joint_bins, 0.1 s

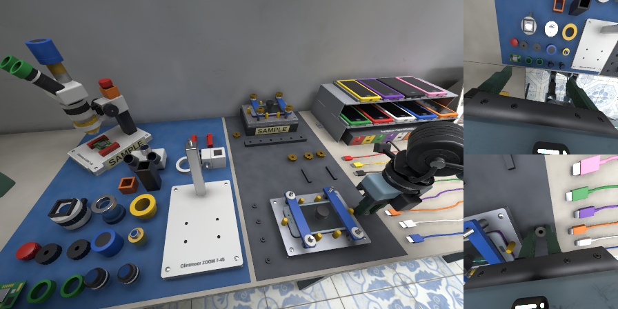R joints 126 73 -98 123 -92 85 -136, 423 -346 8, 0 0 -100, 11 -99 0, 21. L joints 159 67 -83 126 127 -113 68, 335 300 264, 1 1 -100, 0 -100 -1, 110. Torso joints 317. Base. Camera 223 -3 412, 71 -2 -71, -3 -100 0

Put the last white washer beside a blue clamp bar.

132 128 133 129 134 135 129 25 128 128 128 128 128 128 128 255 128 128 128 128
